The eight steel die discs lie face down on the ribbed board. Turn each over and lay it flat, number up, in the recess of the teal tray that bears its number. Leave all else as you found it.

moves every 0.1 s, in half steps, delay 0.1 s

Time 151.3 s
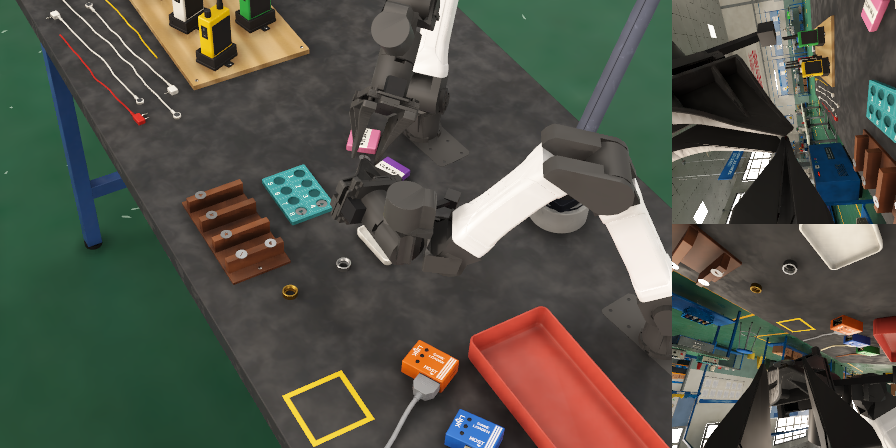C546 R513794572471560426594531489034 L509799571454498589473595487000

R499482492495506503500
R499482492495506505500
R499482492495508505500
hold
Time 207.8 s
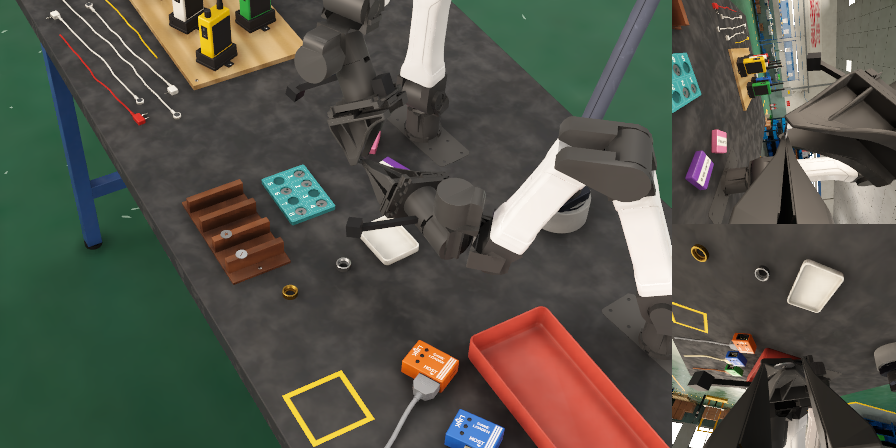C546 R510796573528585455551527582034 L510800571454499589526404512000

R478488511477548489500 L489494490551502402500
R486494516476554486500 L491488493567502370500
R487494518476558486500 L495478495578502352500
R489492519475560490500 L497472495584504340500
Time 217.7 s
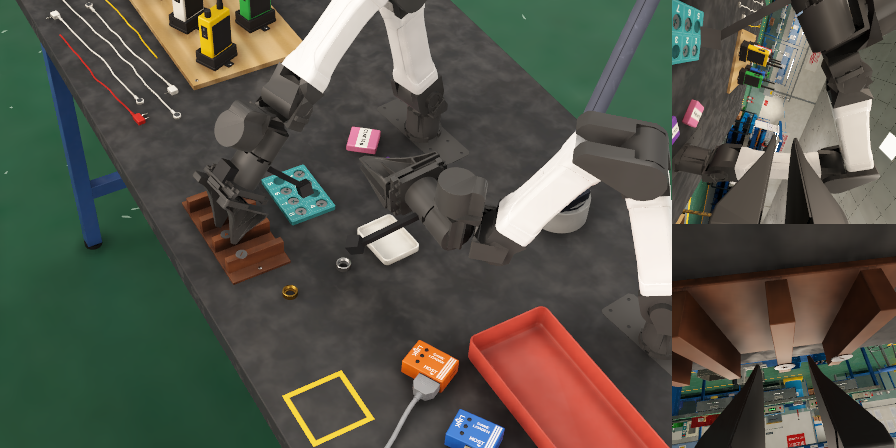C546 R457831566442572461556500417037 L509799570453499588488401493016

hold
hold
R508504503504490501497
R515480508504474503500
R523452507501458504500
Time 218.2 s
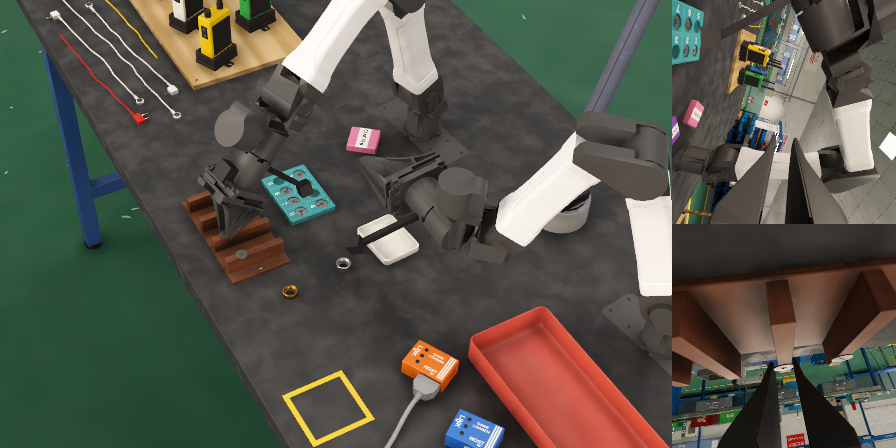C546 R457831566442572461556500417018 L509799570453499588488401493016

R530422502499446508500
R544402500497440510500
R563400499497436510500
R579412495499434510500
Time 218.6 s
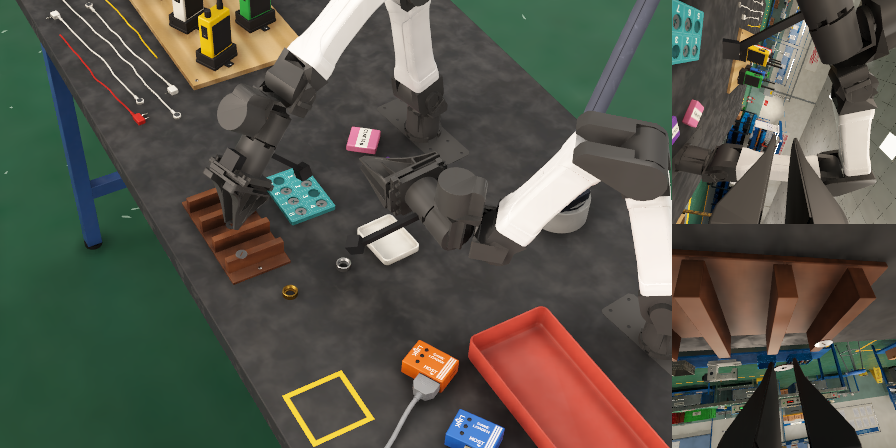C546 R460823566449570450571502430018 L509799570453499588488401493016

R594426492501434508500
R600432490503432508500
R605434489503432510500
R609430488500432512500
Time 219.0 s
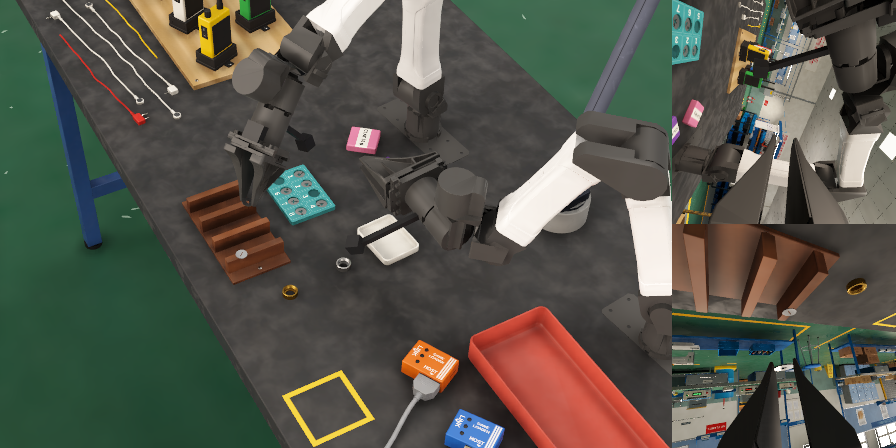C546 R468810565459566437587506450018 L509799570453499588488401493016

R607426489498434514500
R607424489498434514500
R607426489498436514500
R607430485498436514500
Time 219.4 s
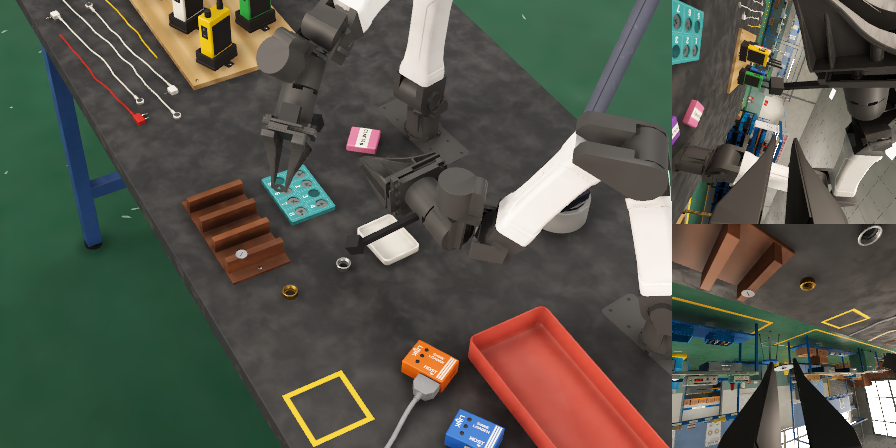C546 R481801563474563427596512476018 L509799570453499588488401493016

R608428483498436514500
R606426481496436514500
R606426481496436516500
R602436477498436514500
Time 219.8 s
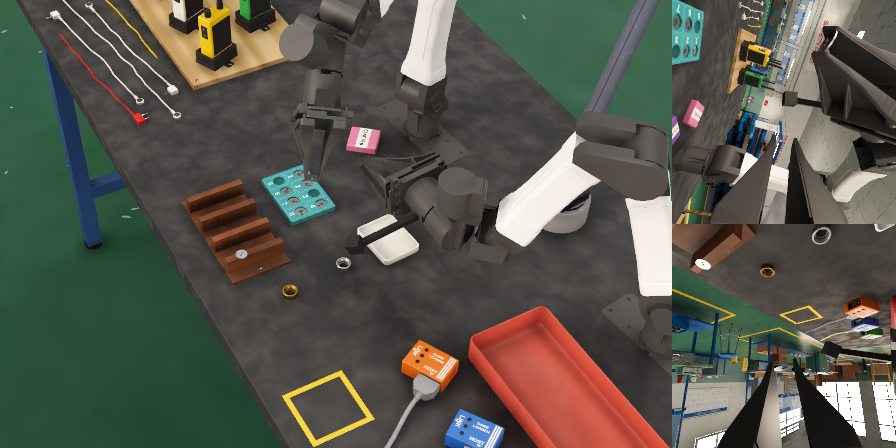C546 R494793560491562422599517502018 L509799571453499588488401493016

R595454469500436512500
R580468465501440510500
R558478464501448508500
R535492469501460504500
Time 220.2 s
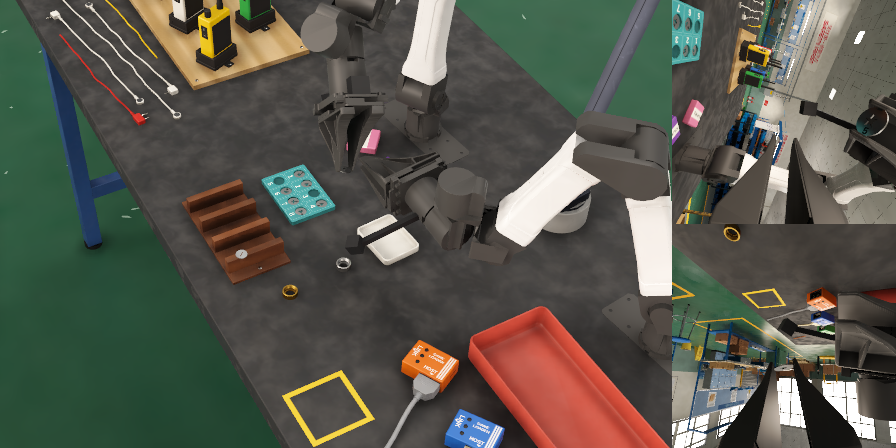C546 R506785556508560420593524527018 L509799571453499588488401493016

R521502479
hold
hold
R511494494500490500500
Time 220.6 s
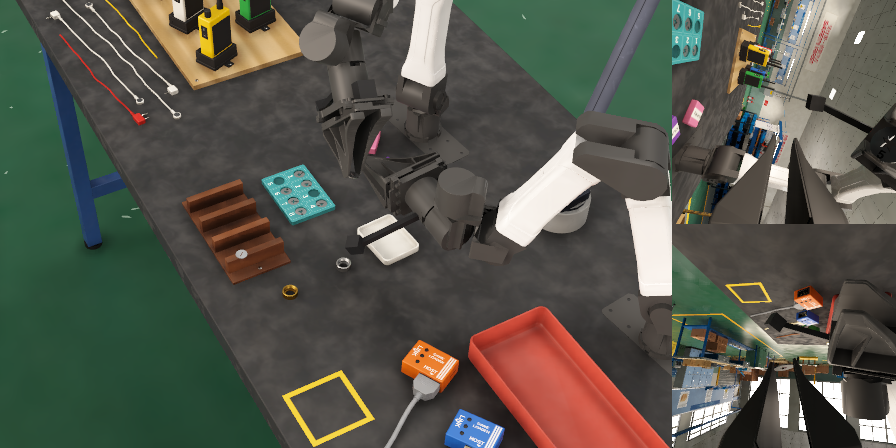C546 R508786553515561422590525537018 L509799571453499588488401493016

hold
R509492493
hold
R506498499502490500500 L502514502497498506500
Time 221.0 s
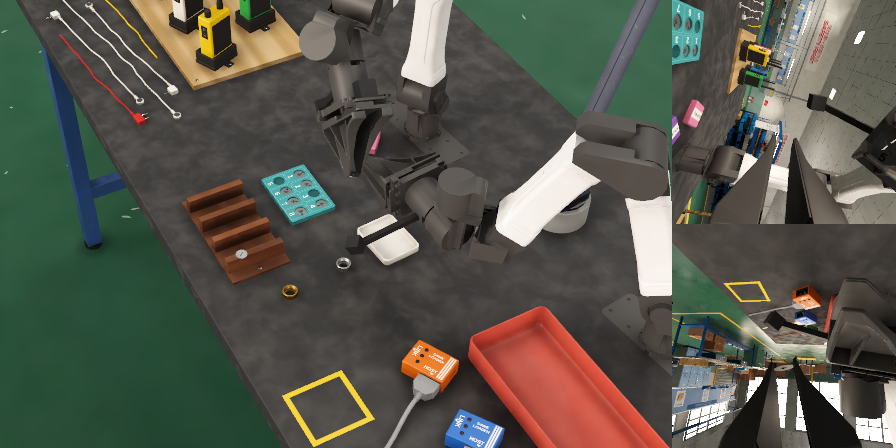C546 R509786553516561422589525538018 L509799571453499588488401493016

R503500508506484503500 L502512502492498511500
R497504518509476505500 L502510502489498519500
R494504527513472508500 L502512502487498522500
R488508543517464511500 L502512502484498530500
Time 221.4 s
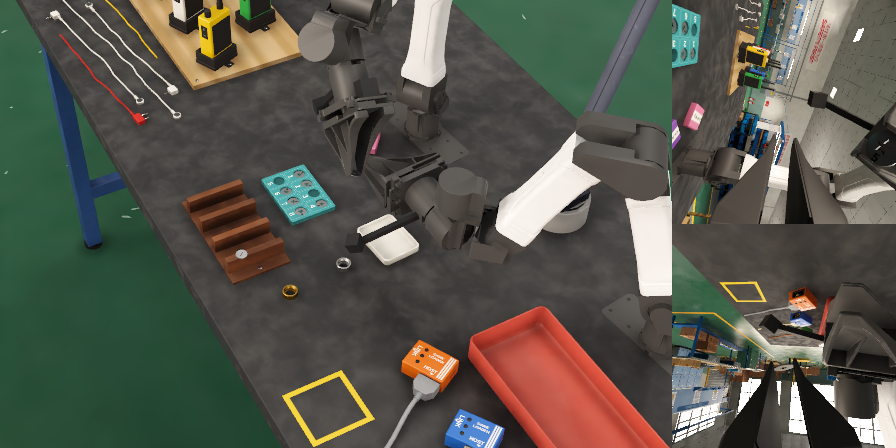C546 R508786554519563424587526543018 L509799570453499588492400494016

R481510562520458517500 L504514503480498538500
R480518580523452522500 L504516503476498543500
R486528597527448524500 L503516505473498549500
R499540605530448527500 L507514507475500547500
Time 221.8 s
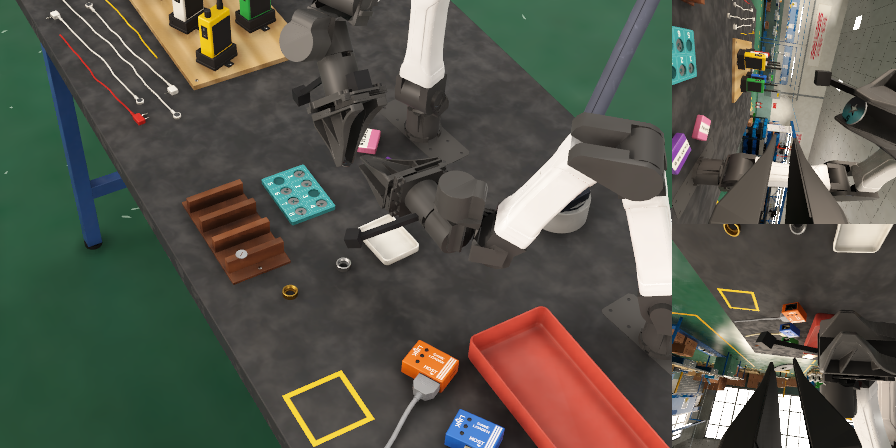C546 R504786561523570432577529557018 L509799570453499588506400502016

R517550604532448527500 L510516512478504541500
R532550584530452527500 L514518514484506530500
R546548557529456524500
R548534529521466519500 L514514512492506513500
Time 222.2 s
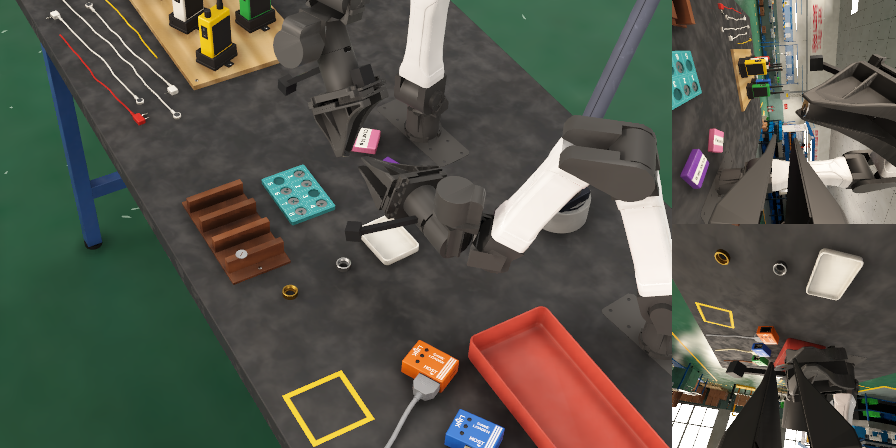C546 R505793572528580447561528574018 L509800571453499588522403511016

R542516500510478516500
R528508490503488510500 L511514510
hold
R501500496497502506500
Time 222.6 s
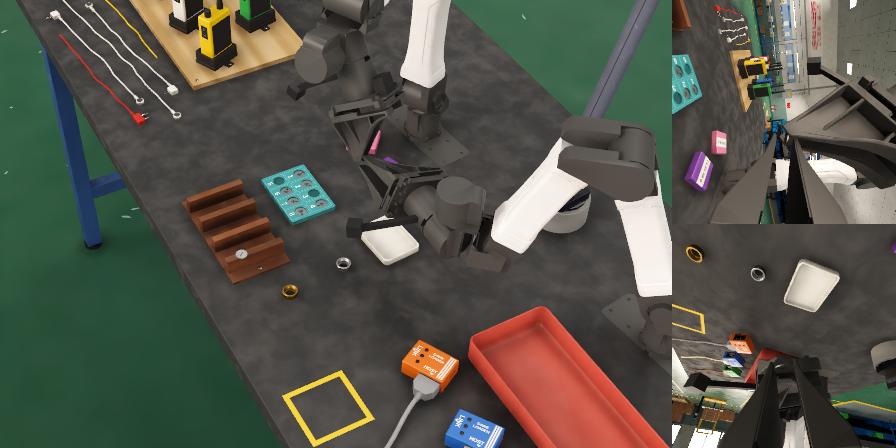C546 R512796573530585456549526583018 L510799571454499589526404513016

hold
hold
hold
hold
L509516507498504502484
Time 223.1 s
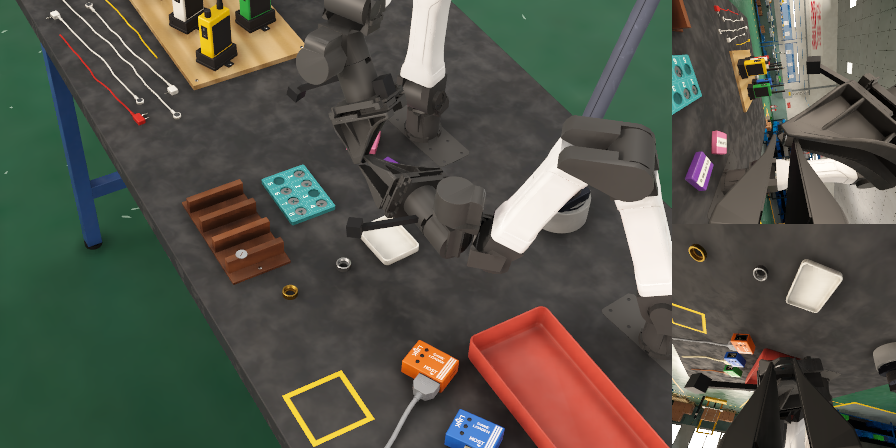C546 R511796572529585456550527583018 L510799571454499589526404513016

hold
hold
hold
R502496502499500504516
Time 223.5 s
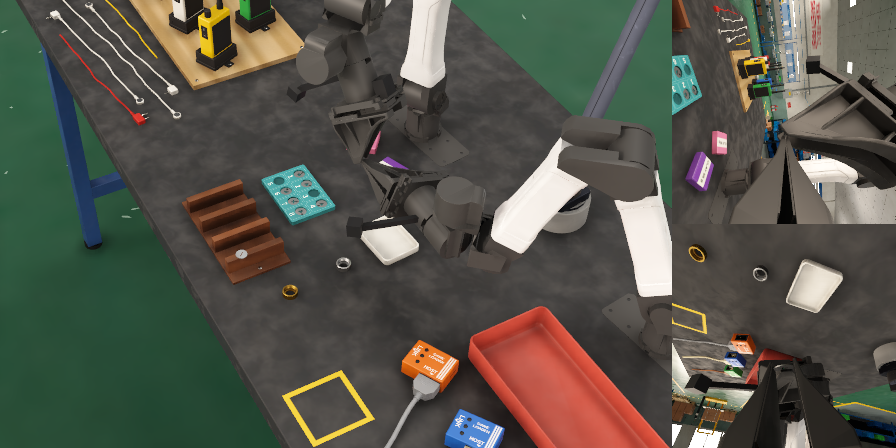C546 R511796572529585455550527583018 L510799571454499589527404513000

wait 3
R497492504497500506500
R491482509
R484480510493506505500 L503512505503504494500
R480480511490516501500 L495502495510502485500
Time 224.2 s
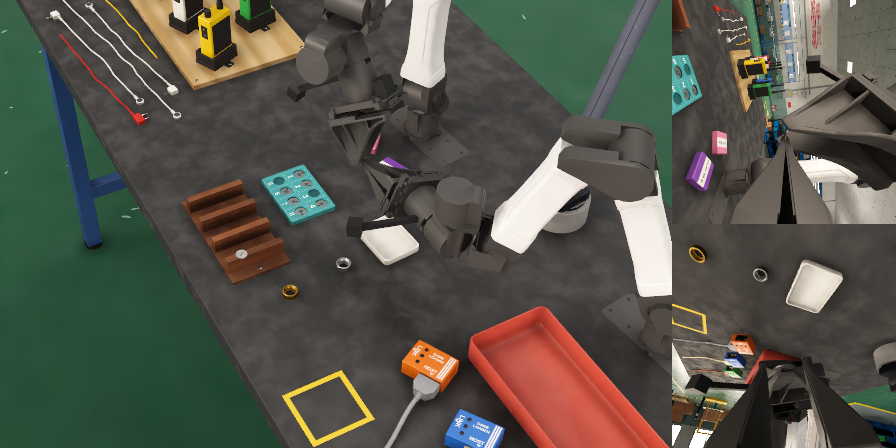C546 R511796572528585456550527583034 L510799571454499589527405513000

R478482511484526498500 L489498492524502459500
R478486513481536493500 L487498490544502421500
R482494514479542489500 L491494495561502386500
R484496516480544487500 L493488495573502361500
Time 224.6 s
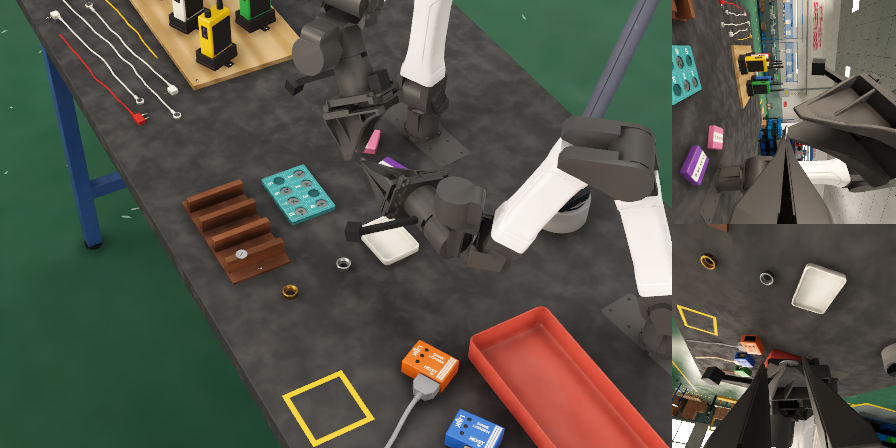C546 R508795574525584452554529579034 L509800571454499589520402509000

R484494516479546489500 L497478495581504344500
R487494520479548493500 L499474496586504337500
R493492521480550495500 L502482498589504331500
R501494520480552495500 L506494499588506325500
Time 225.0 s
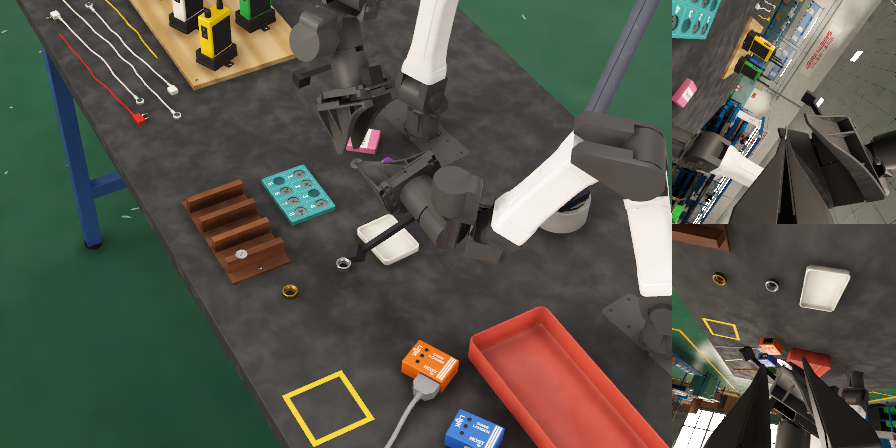C546 R506795578517579442571531563034 L508800570454498589459412476000

R506494513480552495500 L512500502589508321500
R512496504480554495500 L514498504591508319500
R515498494480554495500 L514502504591508319500
R517496482480552495500 L514514504590510315500
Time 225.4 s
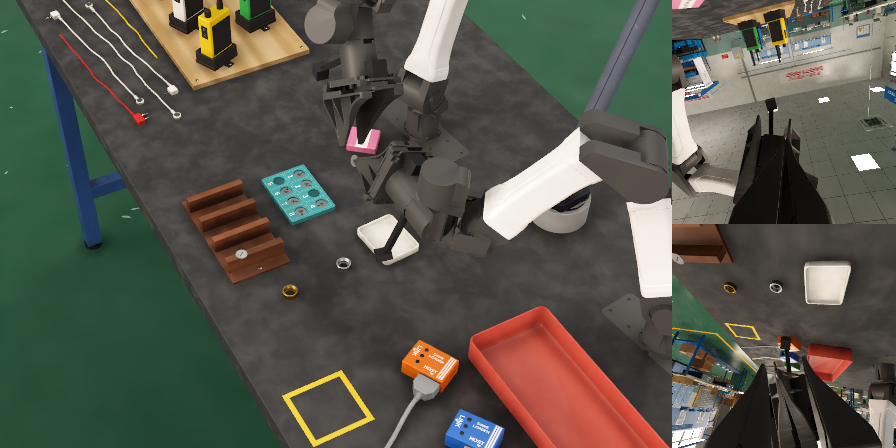C546 R508795581506574433583533545034 L507797569453496588416472454000

R510494475480552495500 L514526504587510319500
R502492470479554495500 L512522504581510330500
R497492467479554495500 L510512503572508353500
R495492467479554495500 L508500503560508377500
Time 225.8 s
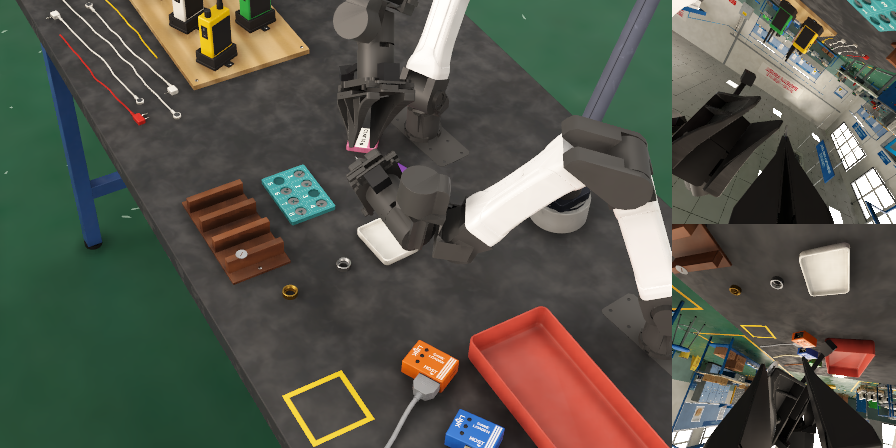C546 R512795580497570429590534529034 L507798570453496588419543459000

R494492469480548495500 L504492501548506406500
R494494471482542495500 L500488500536504433500
R494490473484532496500 L496490497527502453500
R494482471486522498500 L495492495519502468500
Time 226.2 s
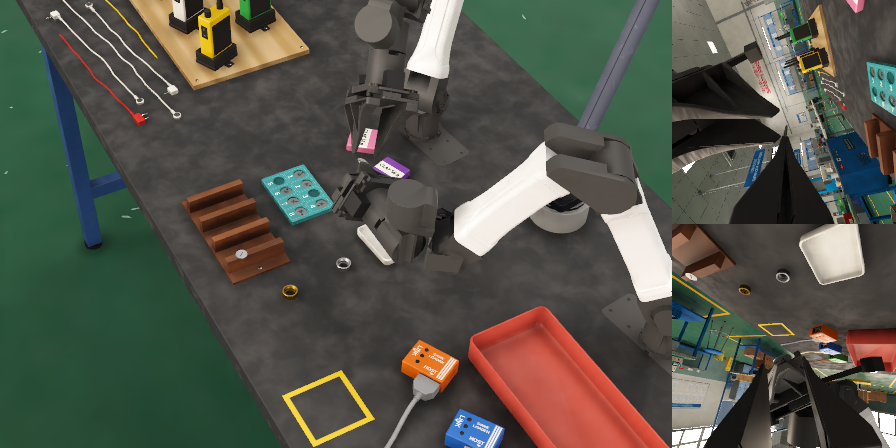C546 R513794575483565426594533507034 L509800570454499589459589480000

R494478473490512501500 L493496495513502480500
hold
hold
L493498495
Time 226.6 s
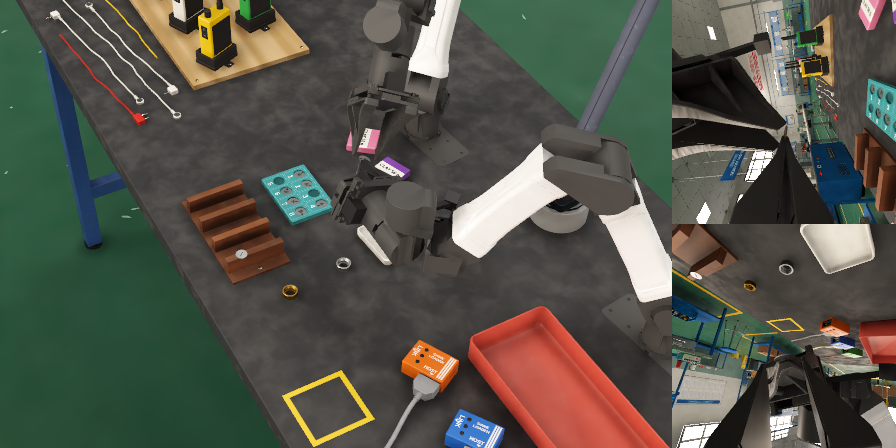C546 R513794573478562425595532499034 L509799571454499589471595487000

hold
hold
R498484486494502499500
R498488488494504497500
hold
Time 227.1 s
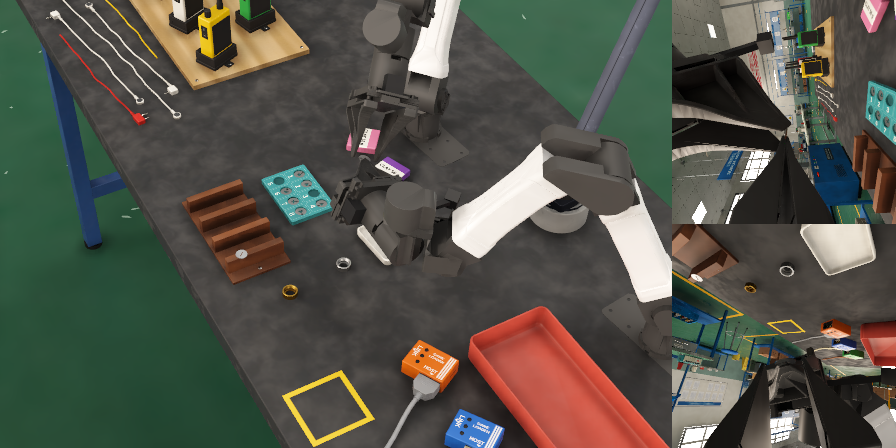C546 R513794573478563425595532499034 L509799571454499589473595487000

R498488488
hold
hold
R498486488496502501482
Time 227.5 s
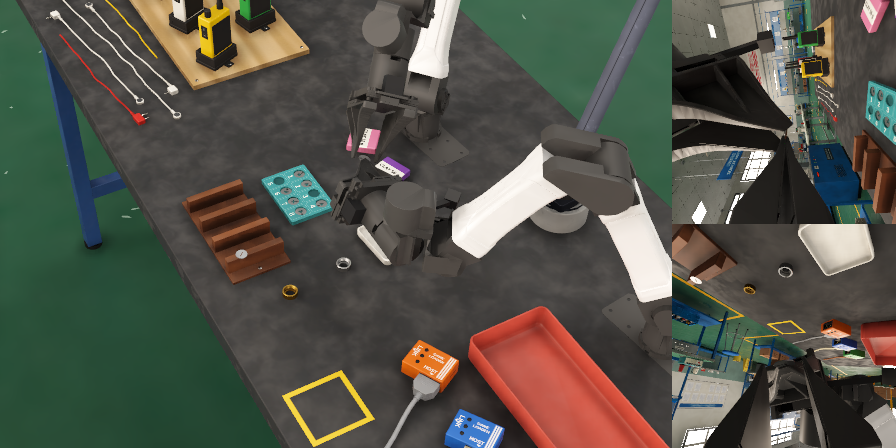C546 R513794573478563426595530498034 L509799571454499589473595488000

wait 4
R496486489494502501497
hold
hold
L493500495502502502516
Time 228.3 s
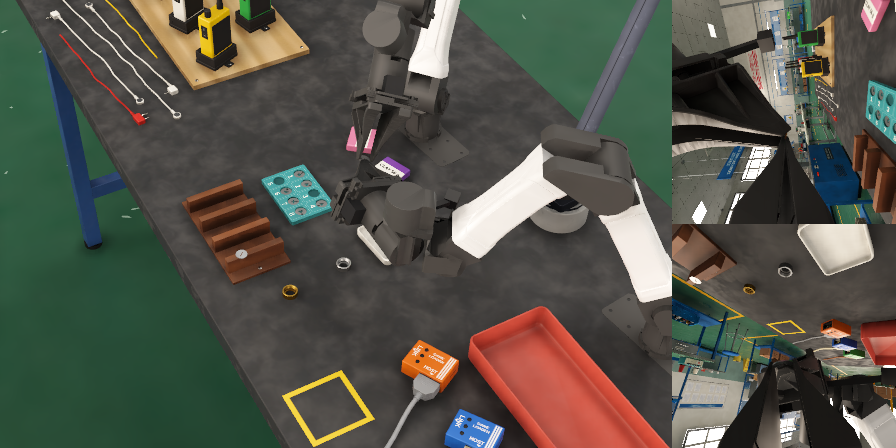C546 R513794572478563426595530498018 L509799570454499589473595488000

hold
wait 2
R497490493496502499500
R502504514500498498500 L493502495502500500500
R504520539505498497500
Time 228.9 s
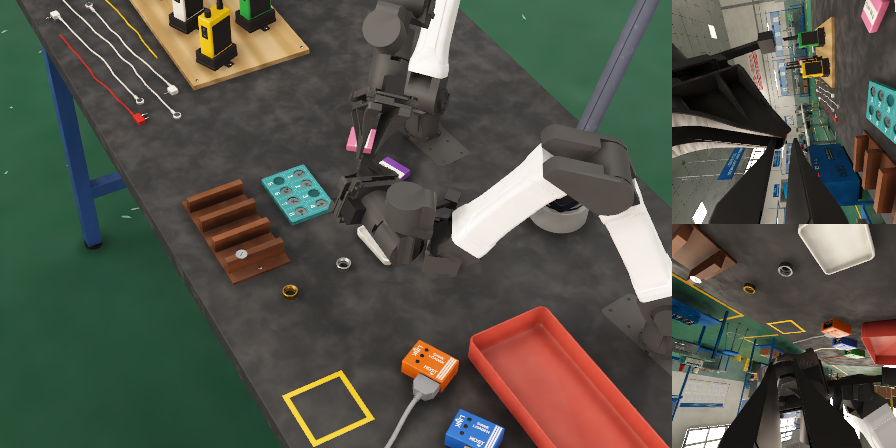C546 R513794572478563425595530497018 L509799571454498589473595488016

R497532560505506493500
R484544579504518488500
R468552578500530486500
R454554568494540483500
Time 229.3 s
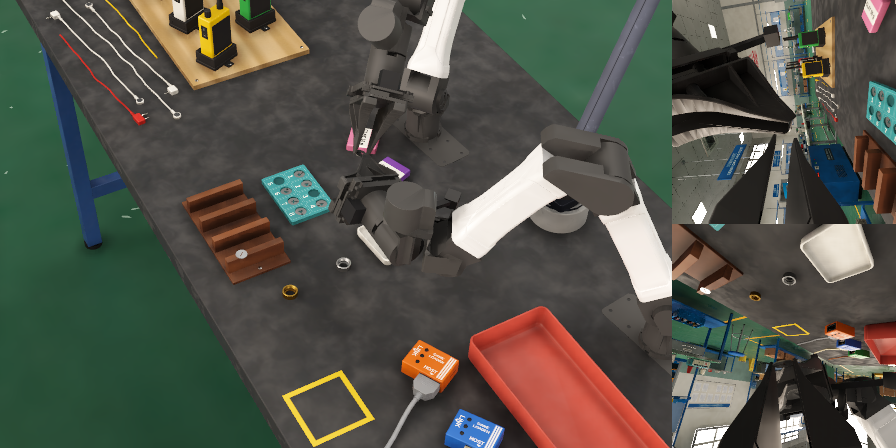C546 R511796579475563426595529492018 L509799570454498589473596488016

R443556556490544482500
R435552545488548484500
R427550540486548486500
R424552537486548486500
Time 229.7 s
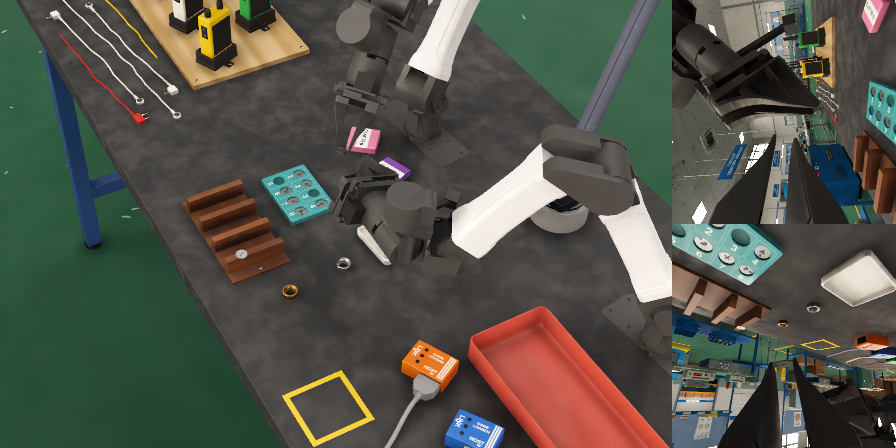C546 R502805589464565433593522472018 L509799570454498589473596488016

R422560539488550486500
R424568539490550484500
R424574539492550485500
R422570539492552487500
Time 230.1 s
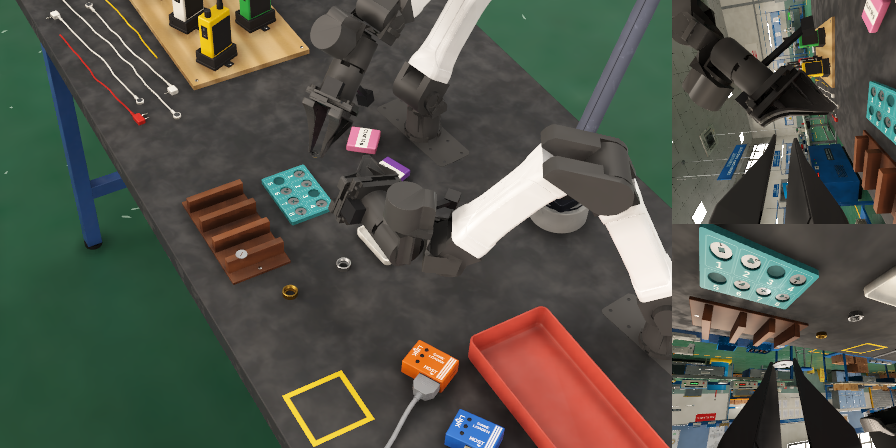C546 R492814596453566442585515449018 L509799570454498589473596488016

R419568541492556489500
R419566543491560491500
R427566540494562489500
R440566536494562489500
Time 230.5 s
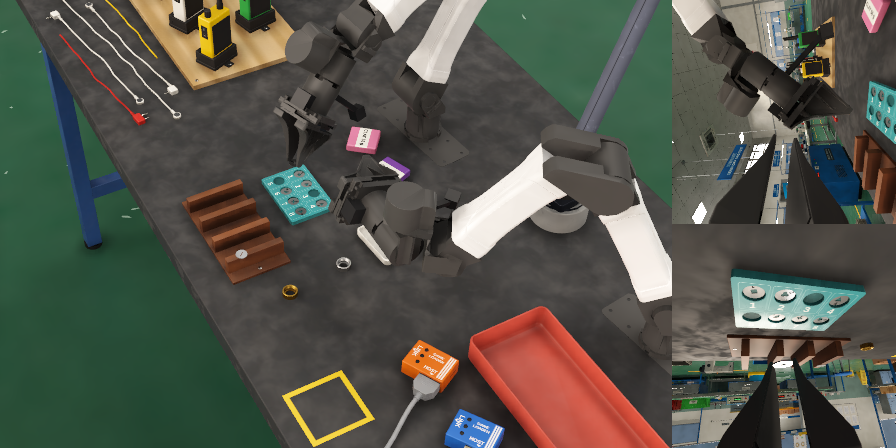C546 R482824603446570453571508430018 L509799570454498589473596488016

R456562526494560487500
R471554516494556489500
R475534504493548491500
R475514494492540497500
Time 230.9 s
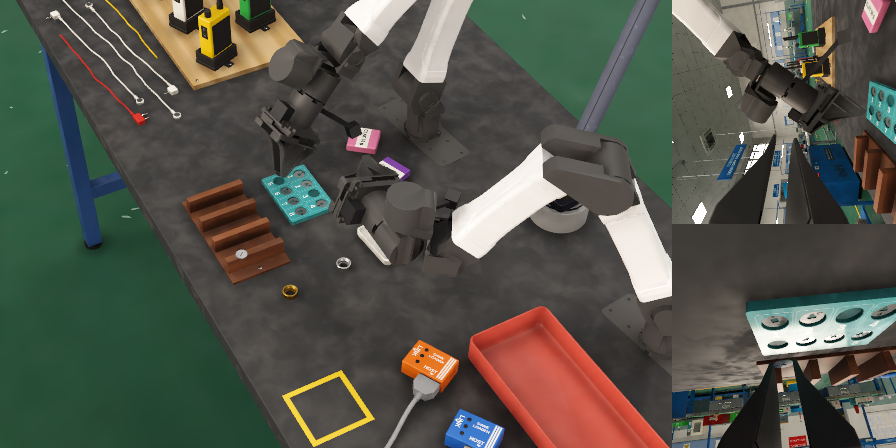C546 R476833606442574466553503415018 L509799570454498589473596488016

R477500491
R480492487
hold
hold
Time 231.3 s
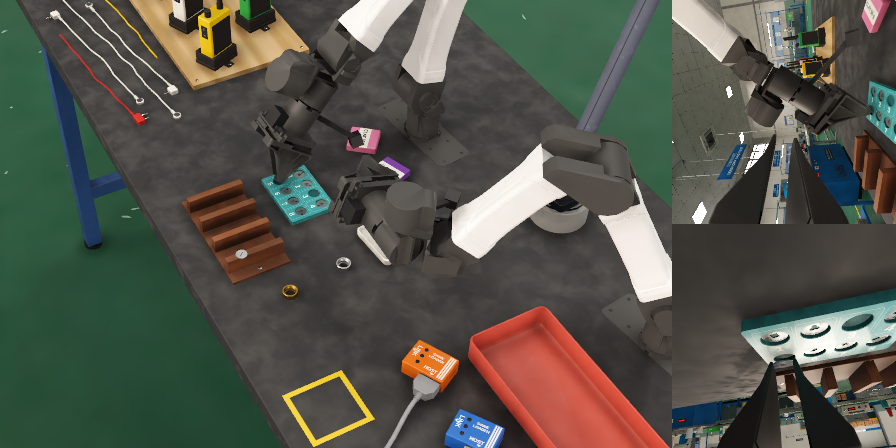C546 R476836606440576473542501409018 L509799570454498589473596488016

hold
hold
R483490489495506503500
R483492489493506503500
R483492489492508503500
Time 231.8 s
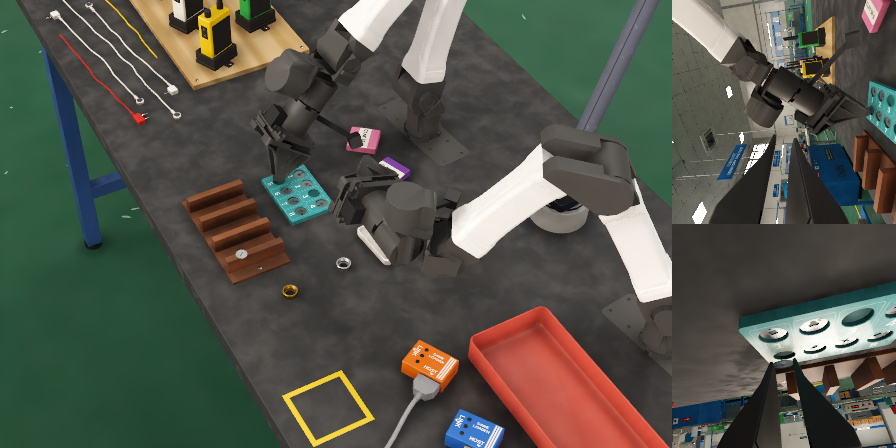C546 R475835606440575473541500409018 L509799570454498589473595488016

R484490488492508503500
hold
R485490490493506503500
hold
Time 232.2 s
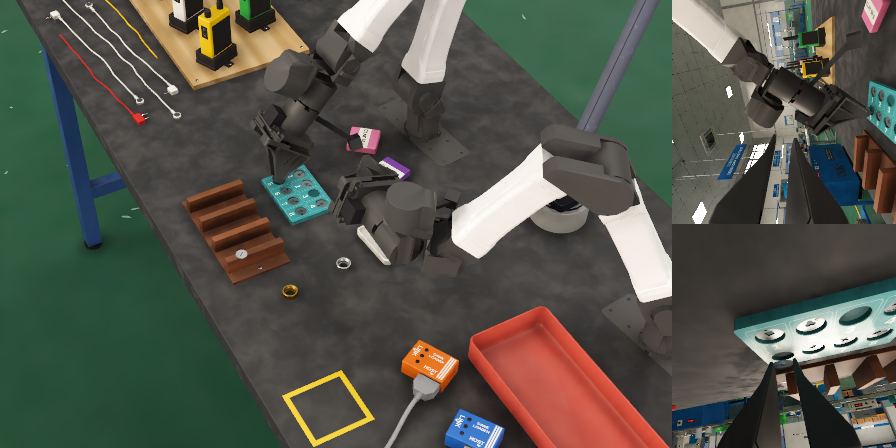C546 R475835606439575473539498408018 L509799570454498589473595488016

hold
R485490492495504503508
hold
hold
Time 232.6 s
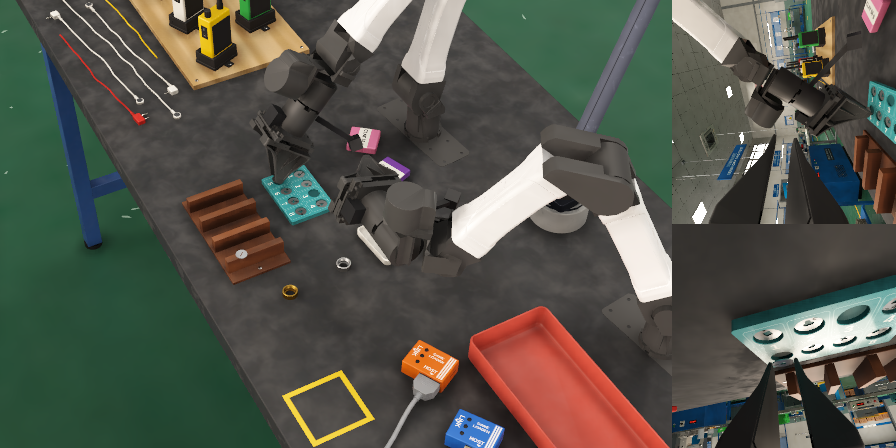C546 R475835606439575473538498407026 L509798570454498589473595488016

hold
R491480495498502502500 L494508497497500506500
R502462498500502498500 L498516502490498515500
R506438489503502496500 L500522502476496541500
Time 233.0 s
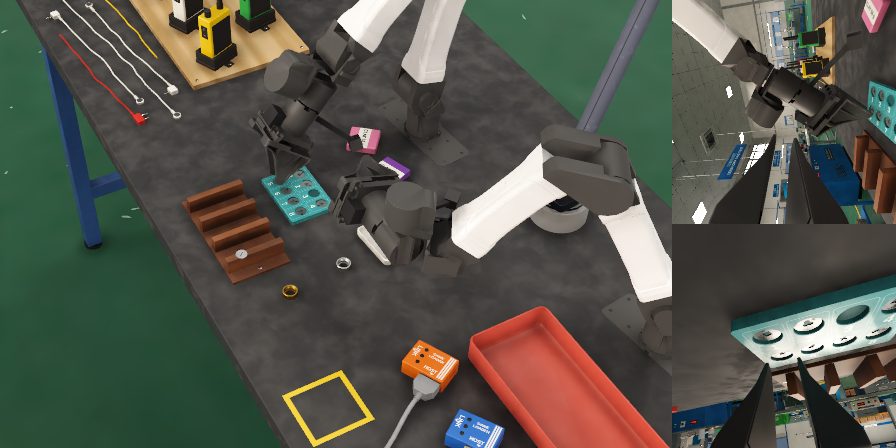C546 R475835606439575473537497407026 L509799570454498589473595488016

R500416470502502498500 L499522504458496577500
R489408438502500502518 L500518502442494609500
R478420404501496504500 L502510500428494633500
R471444381502494502500 L502494502419496652500
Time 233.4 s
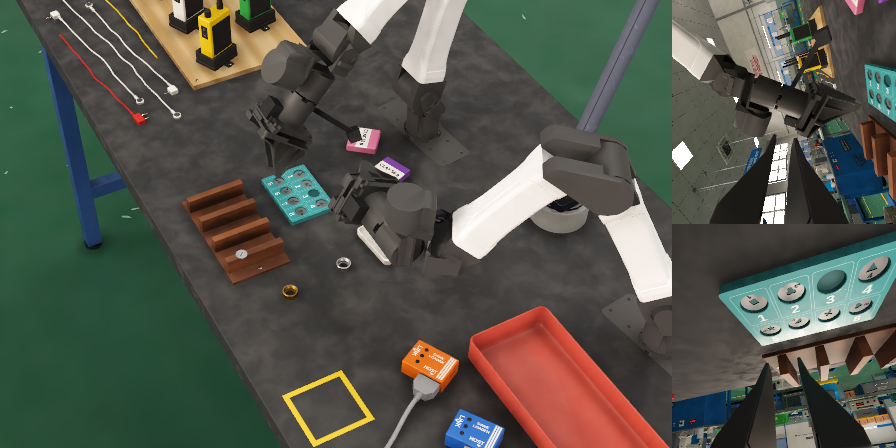C546 R474827602440575473538498408035 L509802570453499589454586477016

R467474366502494500500 L499482504416498664500
R468496360500492500500 L494484501413498667500
R465500355497492504500 L492494499413496665500
R461504353495492507500 L493500495411496665500
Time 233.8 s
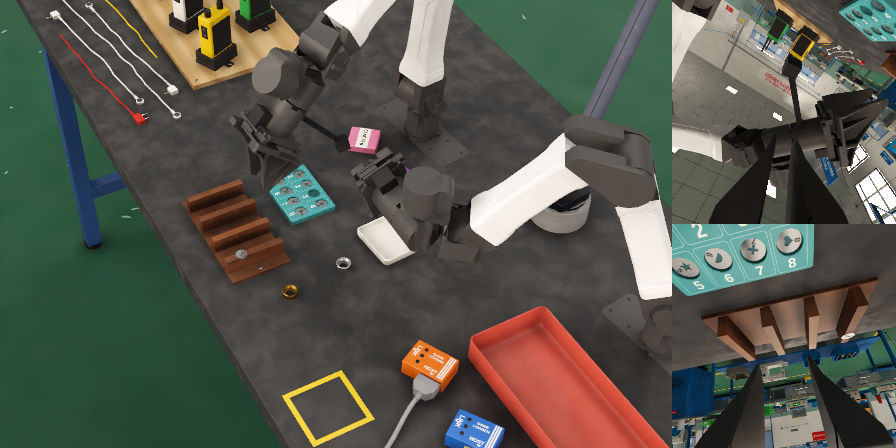C546 R470819582439573468545498411044 L510801571454499589415529456016

R457510348493490509500 L493498493411494665500
R466530362493488509500 L491488493413496669500
R481560392497484506500 L491476495414496673500
R496578431502482502500 L491466495419498668500
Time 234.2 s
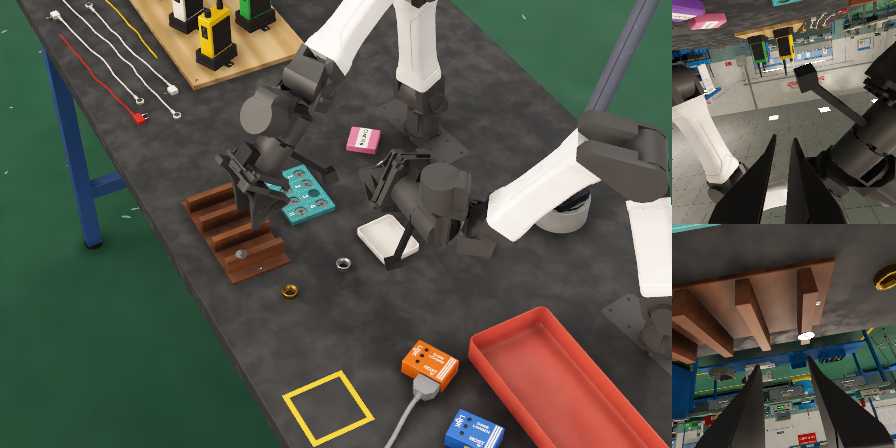C546 R466822562441572463551498414044 L511806571454502589420457459016

R503576464504484499500 L491460495429498653500
R505558482 L492464497444498623500
R505538491502490500500 L494472497461498587500
hold
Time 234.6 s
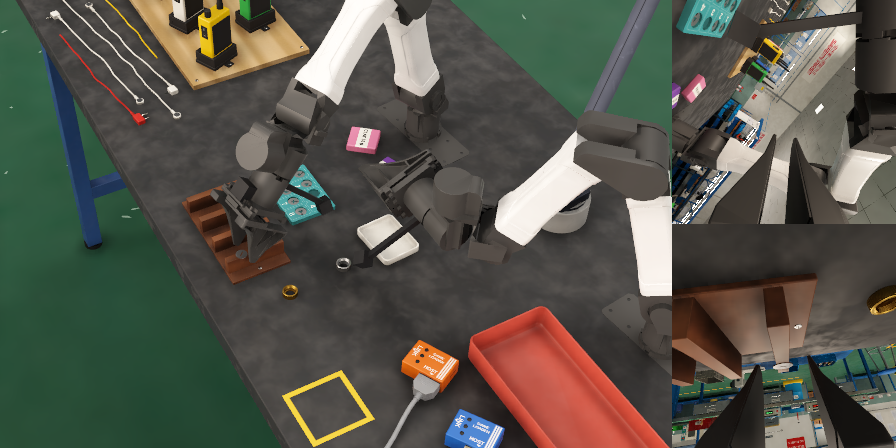C546 R465831555443573461556499417044 L510803571453501588465408483016

R505522495
hold
hold
hold
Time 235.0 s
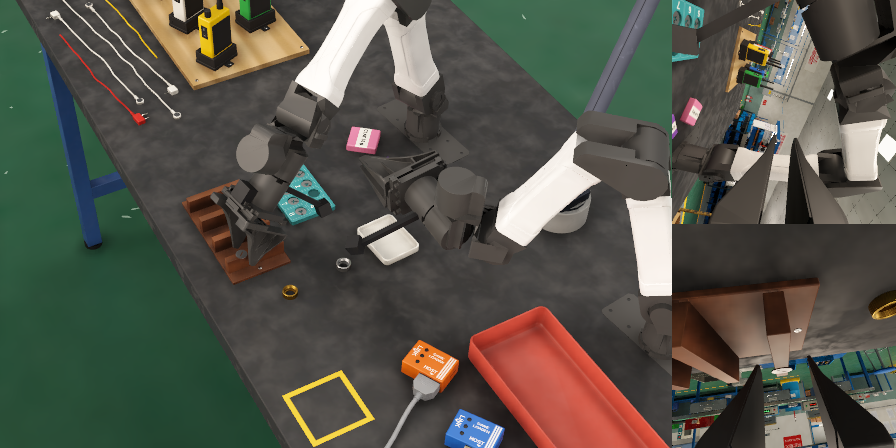C546 R465831554443572460557499418044 L509799570453499588487401492016

R507522497502496498472
hold
hold
hold
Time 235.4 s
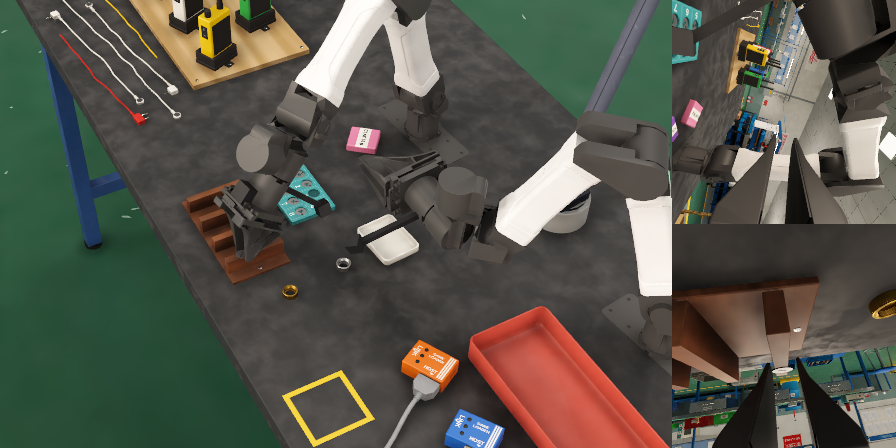C546 R465831554443572460557499418018 L509799570453499588488401492016

R508506499502488500500
R508476501499474506497
R513452506499460510500
R527432510499446510500
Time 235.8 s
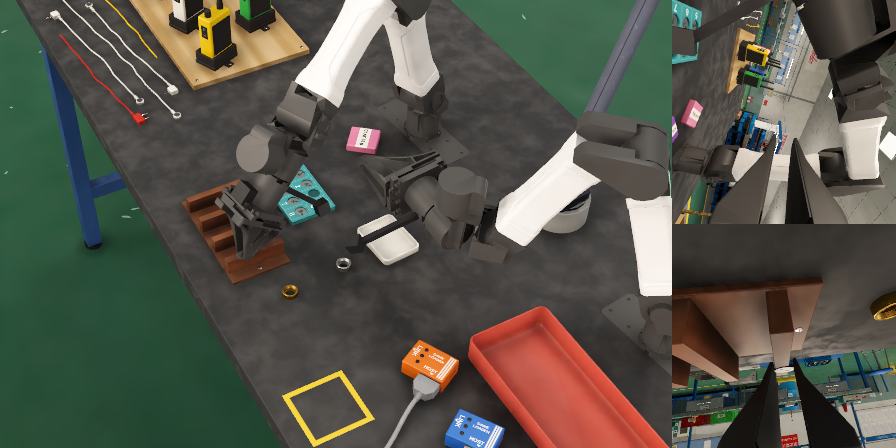C546 R465831555443571459559500419018 L509799570453499588488401492016

R541416510499438510500
R551408513498436512500
R562416517503436510500
R576432521505434509500
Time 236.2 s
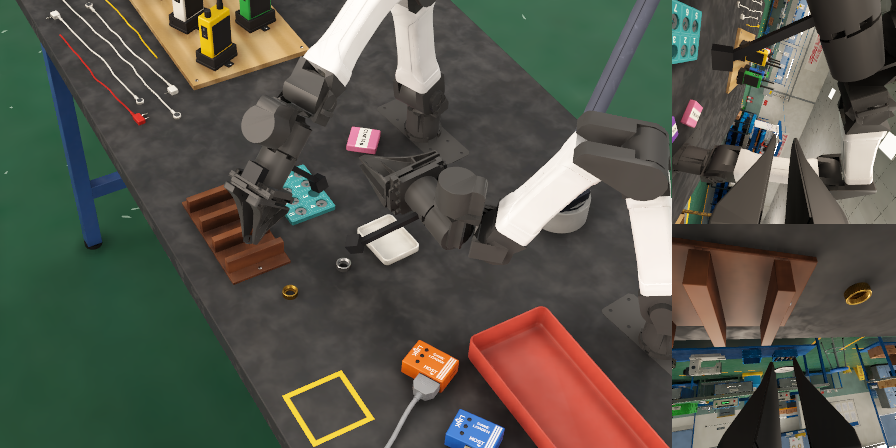C546 R468820555451567445576503435018 L509799570453499588488401492016

R586444523507434507500
R592448521507432507500
R594444520507432509500
R593434516502434512500
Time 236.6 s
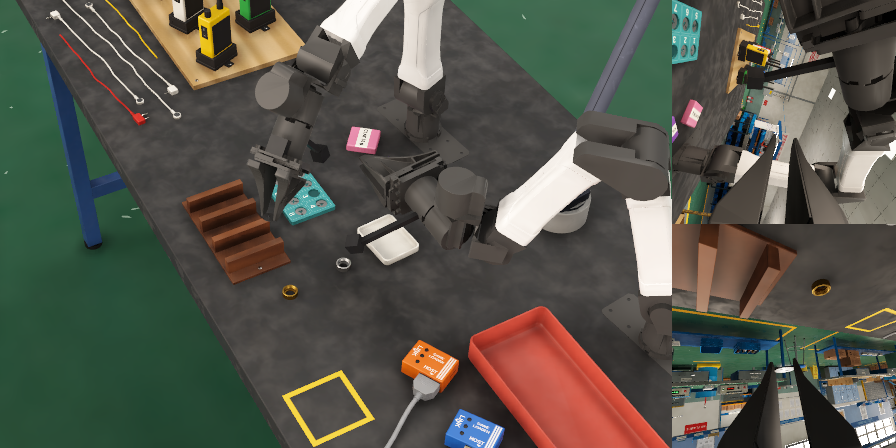C546 R477809556463565433590508458018 L509799570453499588488401492016

R593428514500434514500
R594422508500434514500
R594420506498434516500
R594420506498434516500
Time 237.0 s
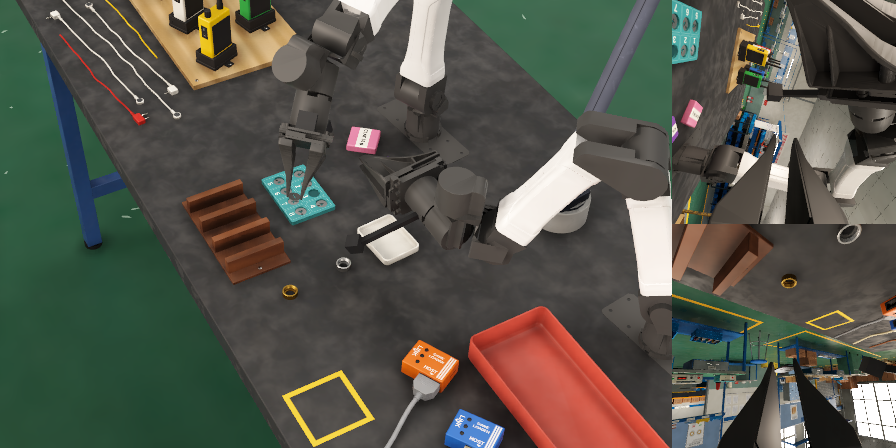C546 R486801558476563426597513479018 L509799570453499588488401492016

R594420504496434516500
R596422504496434516500
R595434498498436514500
R589452487500436512500
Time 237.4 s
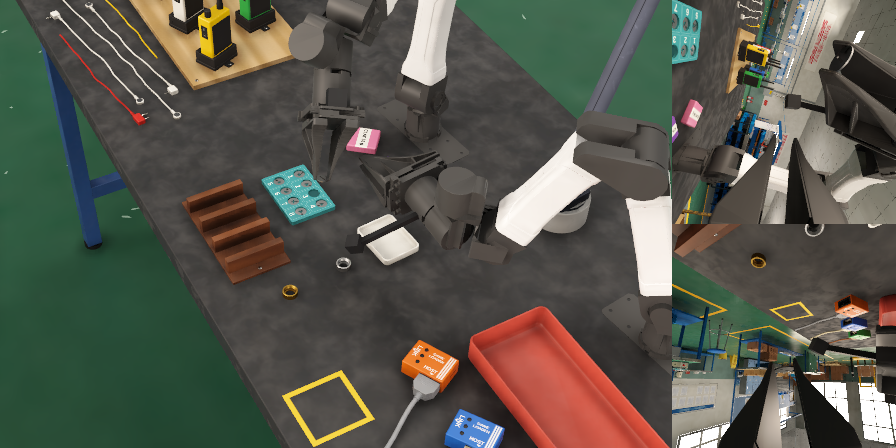C546 R498791558494561421598520508018 L509799570453499588488401492016

R576466479503440510500
R555476472501448510500
R534486473501460506500
R519498479501472504500
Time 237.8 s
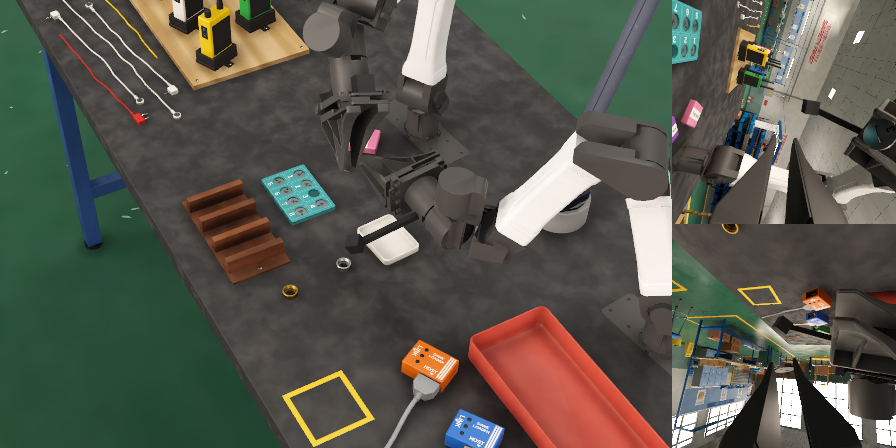C546 R507785555510560421591526531018 L509799571453499588488401492016

hold
hold
hold
hold
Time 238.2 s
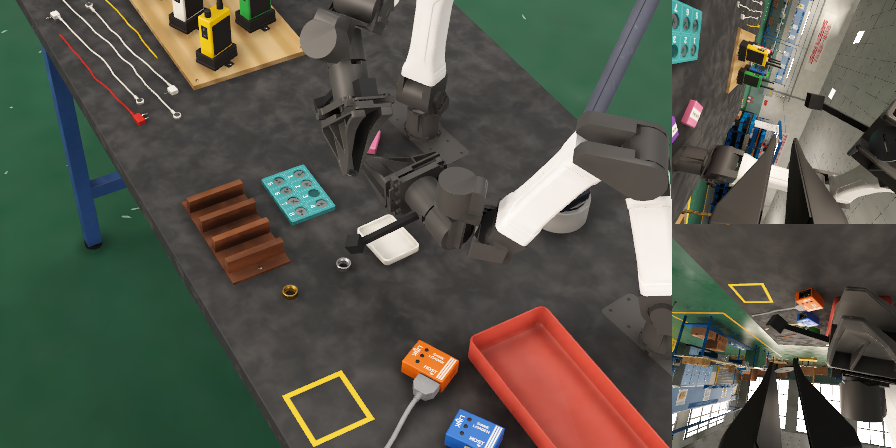C546 R508786554514561422589527537018 L509799571453499588488401492016

hold
R505496505504486503500 L502516502495498507500
R502498514509480505500 L502514502492498515500
R496502526513472506500 L502512502489498521500
R491506535515468508500 L502512502486498526500
